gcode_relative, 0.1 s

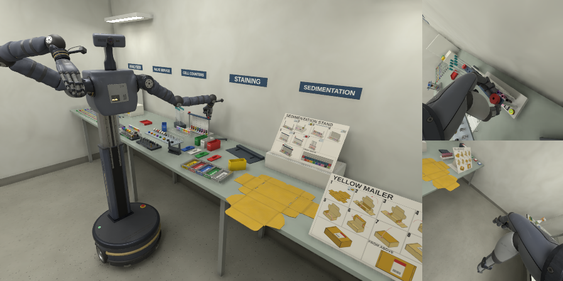R 425 -331 600, 0 0 -100, 100 0 0, 96, tips 15 -12 123, 21 106 124, 4 106 125, -13 107 122, -28 104 102. L 101 850 201, -1 0 -100, 92 -40 0, 29, tips 15 -25 124, 24 -69 125, 6 -69 125, -10 -40 66, -22 -39 60. Base. Camera 1573 -670 777, -64 68 -36, 72 69 2

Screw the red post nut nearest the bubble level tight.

T2 G91 G1 X0.0 Y0.0 Z0.0 A0.0 B0.0 C-1.0 S21.0
